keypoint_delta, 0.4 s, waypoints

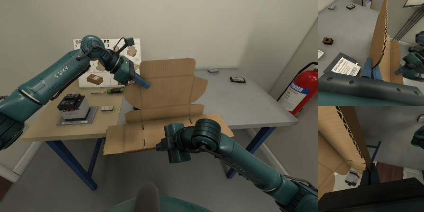R 3 427 267, -53 78 32, 14 46 -88, 3. L -48 274 442, 73 67 12, 17 0 -99, 2. Base. Head -4 41. Camera 1353, 0 66 76, 100 0 0

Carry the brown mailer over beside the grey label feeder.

R443500487510503507505499515 L461502504499501490504501482 B500500500
